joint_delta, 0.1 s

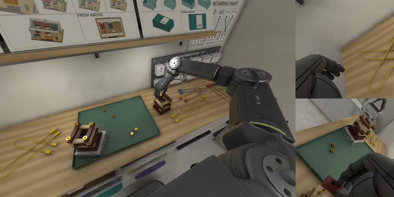R joints 95 62 -102 85 130 -75 -82, 496 -293 147, 0 0 -100, -10 99 0, 11, tips 12 28 104, 19 51 105, 5 51 105, -8 35 47, -18 35 43. L joints 34 117 -47 113 90 -38 28, 401 520 203, 0 0 -100, -97 -26 0, 81, tips 13 10 103, 18 -89 104, 3 -90 105, -11 -90 102, -24 -88 86. Torso joints 708. Base. Head -25 44. Camera 127 -34 562, 65 -30 -69, -42 -91 0

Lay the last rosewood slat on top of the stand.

R482500499496496517494489t502516494i499490497m500493498r499501500l500500500 Lt500500500 B500500500
